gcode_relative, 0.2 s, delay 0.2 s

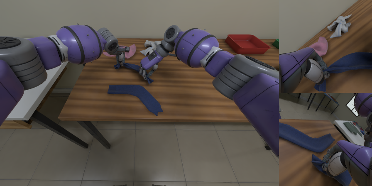R 619 -45 32, 10 4 -99, -32 95 0, 0, tips 17 47 120, 23 60 125, 5 56 125, -12 52 122. L 728 105 30, 0 0 -100, -99 11 0, 0, tips 16 -44 121, 20 -59 125, 4 -56 124, -12 -52 122. Base. Head 0 52. Camera 186 0 436, 62 0 -78, 0 -100 0

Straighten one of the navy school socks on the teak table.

T1 G91 G1 X-7.6 Y-0.9 Z10.8
T1 M100 (thumb) -3.1 -14.0 10.2
T1 M100 (index) 0.6 8.2 5.2
T1 M100 (middle) -0.3 4.0 3.0
T1 M100 (ring) 0.0 -1.3 0.5
T2 G91 G1 X-8.2 Y0.2 Z10.6
